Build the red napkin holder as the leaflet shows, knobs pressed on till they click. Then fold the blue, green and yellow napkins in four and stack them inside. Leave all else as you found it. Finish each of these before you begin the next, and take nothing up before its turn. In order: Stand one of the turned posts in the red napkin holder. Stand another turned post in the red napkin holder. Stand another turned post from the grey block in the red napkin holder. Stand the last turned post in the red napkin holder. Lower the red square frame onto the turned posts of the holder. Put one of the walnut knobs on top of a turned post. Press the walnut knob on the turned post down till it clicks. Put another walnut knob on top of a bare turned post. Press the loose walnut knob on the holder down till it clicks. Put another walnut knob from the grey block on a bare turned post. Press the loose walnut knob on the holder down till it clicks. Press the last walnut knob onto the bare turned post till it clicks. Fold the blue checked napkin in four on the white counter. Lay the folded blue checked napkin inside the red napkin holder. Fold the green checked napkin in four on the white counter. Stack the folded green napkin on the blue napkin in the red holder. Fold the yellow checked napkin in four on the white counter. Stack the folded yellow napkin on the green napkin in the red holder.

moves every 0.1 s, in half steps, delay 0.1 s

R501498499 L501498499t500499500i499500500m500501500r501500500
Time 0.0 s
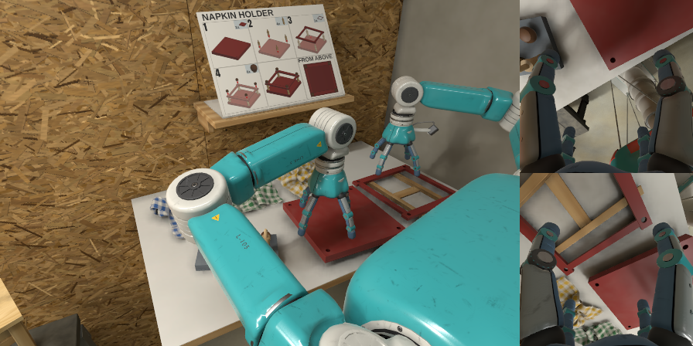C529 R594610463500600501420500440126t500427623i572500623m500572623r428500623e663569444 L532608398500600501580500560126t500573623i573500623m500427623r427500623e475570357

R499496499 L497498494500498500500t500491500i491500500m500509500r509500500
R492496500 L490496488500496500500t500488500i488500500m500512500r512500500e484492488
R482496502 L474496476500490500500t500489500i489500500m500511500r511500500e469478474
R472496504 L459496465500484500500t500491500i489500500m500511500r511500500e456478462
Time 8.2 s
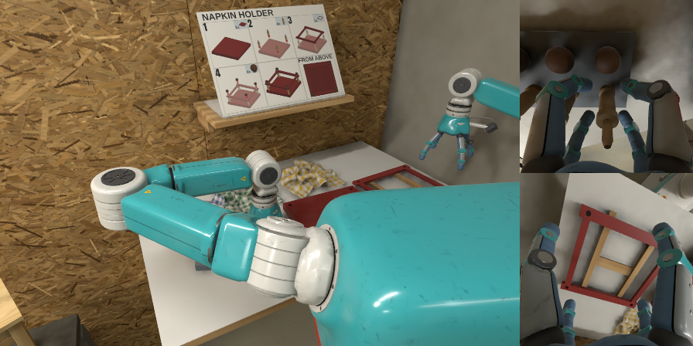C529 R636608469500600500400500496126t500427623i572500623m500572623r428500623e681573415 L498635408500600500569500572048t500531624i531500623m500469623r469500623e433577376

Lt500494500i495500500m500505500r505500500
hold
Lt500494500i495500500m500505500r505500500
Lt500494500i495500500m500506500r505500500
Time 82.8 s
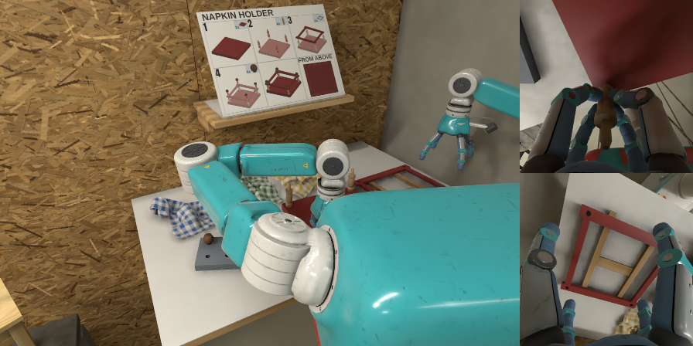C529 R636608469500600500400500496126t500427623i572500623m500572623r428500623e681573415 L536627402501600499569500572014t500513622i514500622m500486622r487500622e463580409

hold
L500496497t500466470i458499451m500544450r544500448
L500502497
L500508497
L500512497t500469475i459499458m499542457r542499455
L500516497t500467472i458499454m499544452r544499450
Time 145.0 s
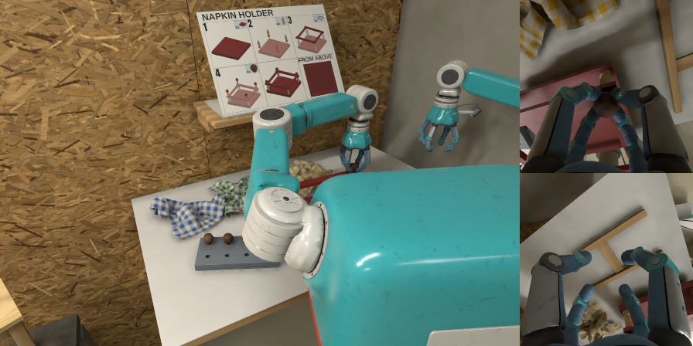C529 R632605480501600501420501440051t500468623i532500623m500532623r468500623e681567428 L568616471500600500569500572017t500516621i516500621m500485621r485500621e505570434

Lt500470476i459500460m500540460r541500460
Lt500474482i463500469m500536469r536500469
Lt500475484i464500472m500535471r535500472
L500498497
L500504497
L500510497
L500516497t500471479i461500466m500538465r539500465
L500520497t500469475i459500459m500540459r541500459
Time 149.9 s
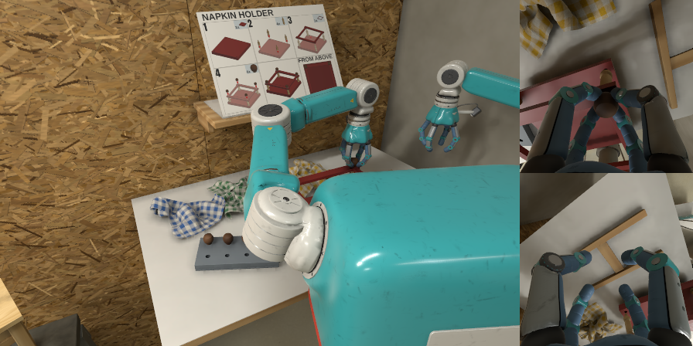C529 R632605480501600500420501440051t500468623i532500623m500532623r468500623e681567428 L567611470501600503569497572017t500516621i516500621m500485621r485500621e504567434

L498486496504500498500
L498486496
L498486496504500498500
L500488497
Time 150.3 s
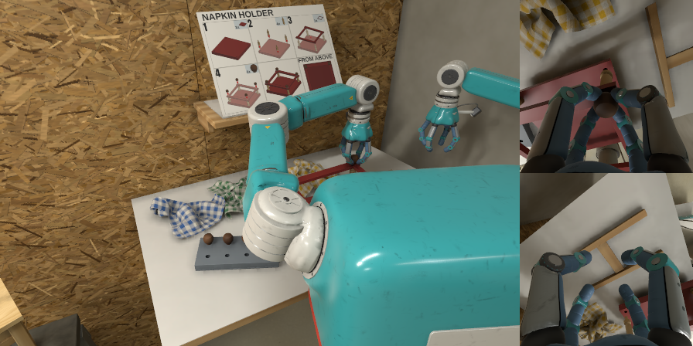C529 R632605480501600500420501440051t500468623i532500623m500532623r468500623e681567428 L567608470502600505569494572017t500516621i516500621m500485621r485500621e502566434

L500494497
hold
hold
hold
L500500497
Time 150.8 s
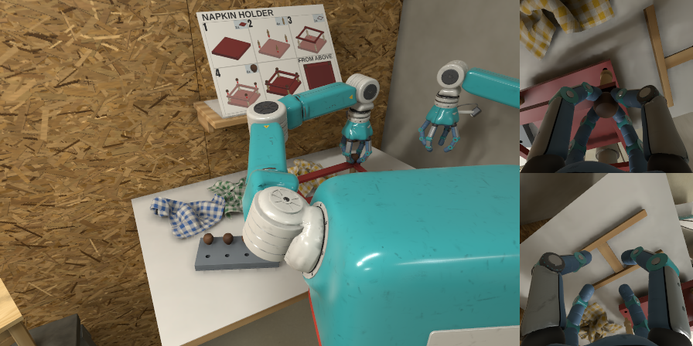C529 R632605480501600500420501440051t500468623i532500623m500532623r468500623e681567428 L567608470502600506569494572017t500516621i516500621m500485621r485500621e502565434

L500504500497500500500
L500506500496500502500
L500506500496500502500
L501506499496500502500
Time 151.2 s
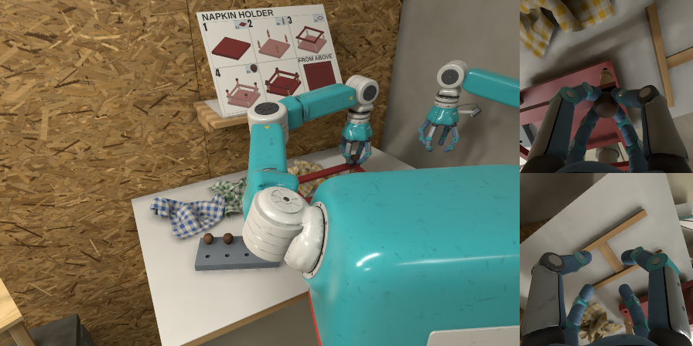C529 R632605480501600501420501440051t500468623i532500623m500532623r468500623e681567428 L567609470502600504569496572017t500516621i516500621m500485621r485500621e503566434

L501508499496500502500
L501508501496502502500
L501508501496502502500
L500506500
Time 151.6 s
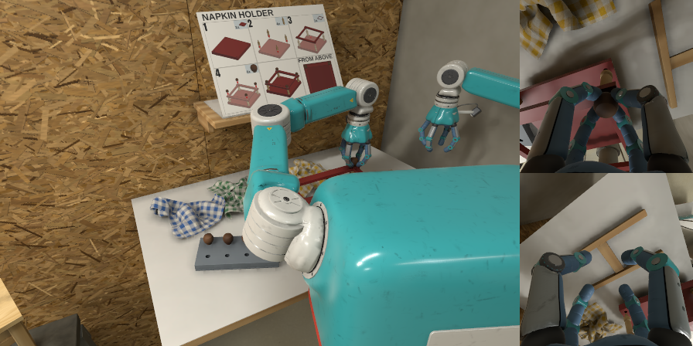C529 R632605480501600501420501440051t500468623i532500623m500532623r468500623e681567428 L567612470501600501570499572017t500516621i516500621m500485621r485500621e505568434

L500504497t500467473
L500502497
L501502499
L500502500
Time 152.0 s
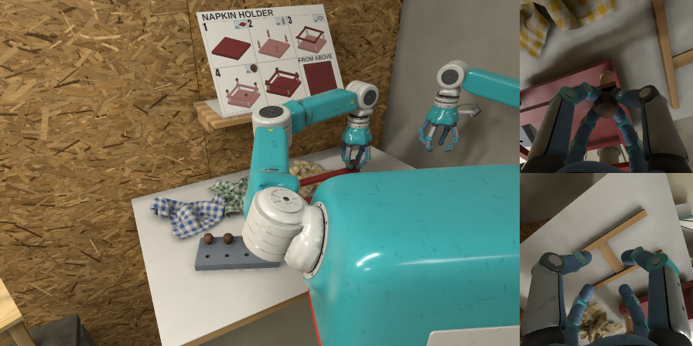C529 R632605480501600501420501440051t500468623i532500623m500532623r468500623e681567428 L567613470501600500570500572017t500516621i516500621m500485621r485500621e505569434

L499502499
L500502497
L500502497
L500502497
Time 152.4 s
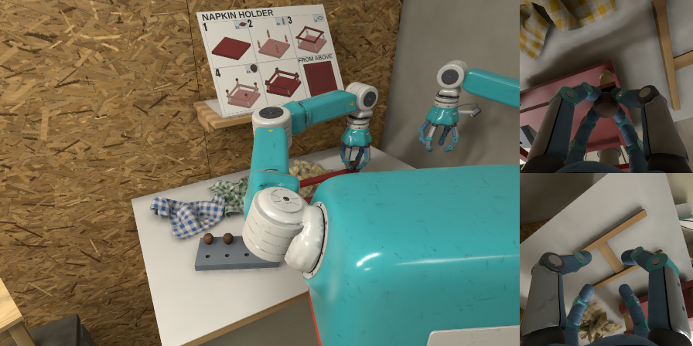C529 R632605480501600500420501440051t500468623i532500623m500532623r468500623e681567428 L567614471501600500570500572017t500516621i516500621m500485621r485500621e505569434

L500502497
L500502497
L500502497
L500502497
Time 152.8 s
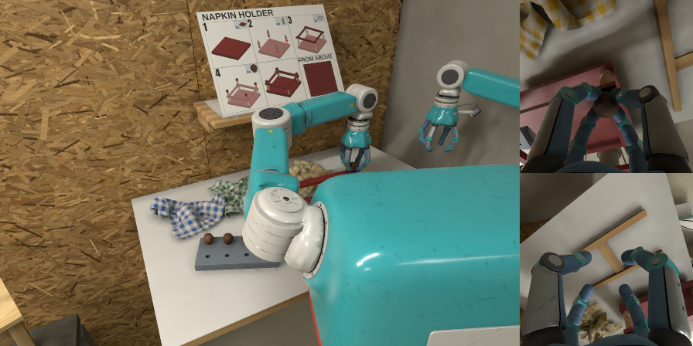C529 R632605480501600501420501440051t500468623i532500623m500532623r468500623e681567428 L567616471500600500570500572017t500516621i516500621m500485621r485500621e505570434

L501502499
L501502499
hold
hold
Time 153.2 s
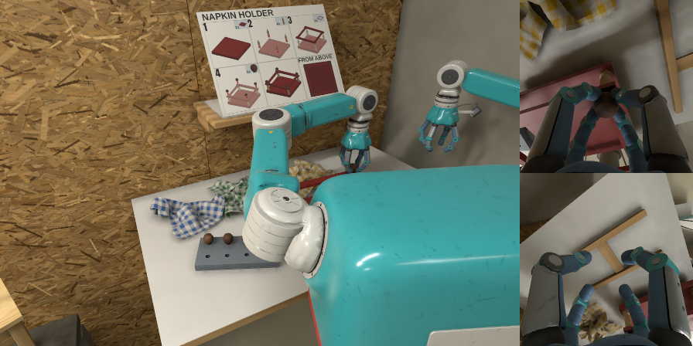C529 R632605480501600501420501440051t500468623i532500623m500532623r468500623e681567428 L567617471500600500570500572017t500516621i516500621m500485621r485500621e505570435

L500496497
L500494497
L500490497
L500486497500498500500
L500486497
L500488497
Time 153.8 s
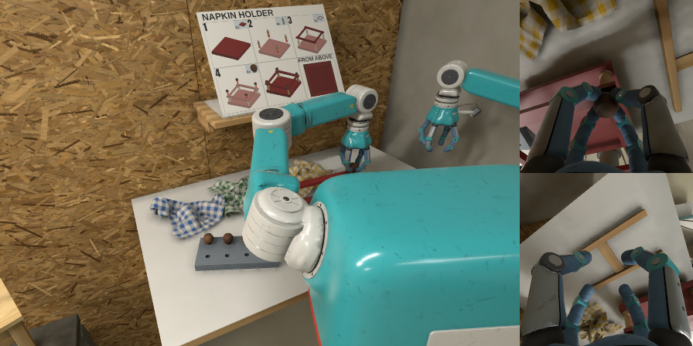C529 R632605480501600500420501440051t500468623i532500623m500532623r468500623e681567428 L567615471500600500569500572017t500516621i516500621m500485621r485500621e505570434

L499488499
L499488499499500501500
L501488499
L503488497
